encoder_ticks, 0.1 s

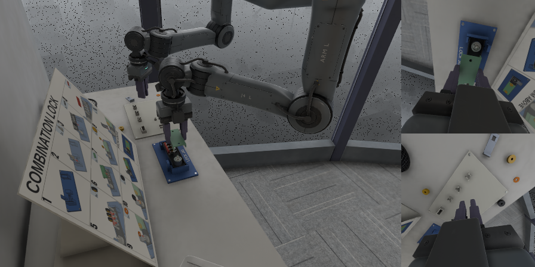R joints -11 12 -16 113 41 -102 17, 347 -245 90, 0 0 -100, -63 -77 0, 12. L joints -3 11 -46 109 29 -101 108, 310 54 86, 0 0 -100, 100 -2 0, 40. Torso joints 562. Base. Camera 494 698 595, -31 -74 -60, -93 37 2
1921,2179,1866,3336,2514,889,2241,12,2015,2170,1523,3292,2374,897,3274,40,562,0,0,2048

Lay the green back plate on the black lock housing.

1921,2178,1866,3336,2514,890,2241,12,2034,2137,1514,3233,2377,927,3286,34,562,0,0,2048
